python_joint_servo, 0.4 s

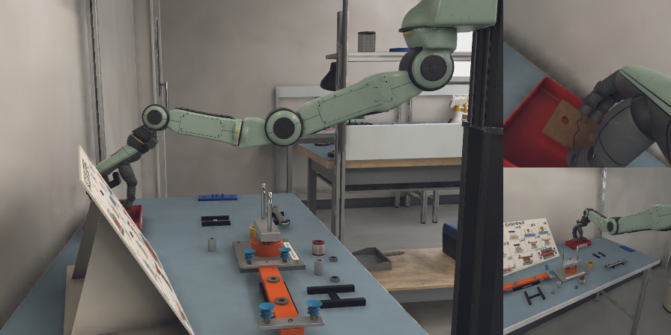R joints -5 63 38 6 -64 -11, 913 110 71, 0 -1 -100, 97 25 0, 51, tips 20 20 148, 31 90 150, 8 90 150, -14 52 67. Torso joints 568. Base. Camera 425 1383 389, 9 -98 -17, -100 -9 -1
arm.servo_j([-0.085, 1.098, 0.666, 0.108, -1.125, -0.188])
arm.gripper.move(0.051)
arm.move_thumb(0.020, 0.020, 0.148)
arm.move_index(0.031, 0.090, 0.150)
arm.move_middle(0.008, 0.090, 0.150)
arm.move_ring(-0.014, 0.052, 0.067)
torso.move(0.568)
base.move(0.000, 0.000, 0.000)

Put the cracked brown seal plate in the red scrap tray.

arm.servo_j([-0.081, 1.102, 0.585, 0.120, -1.057, -0.222])
arm.gripper.move(0.037)
arm.move_thumb(0.020, 0.032, 0.147)
arm.move_index(0.031, 0.083, 0.149)
arm.move_middle(0.008, 0.084, 0.149)
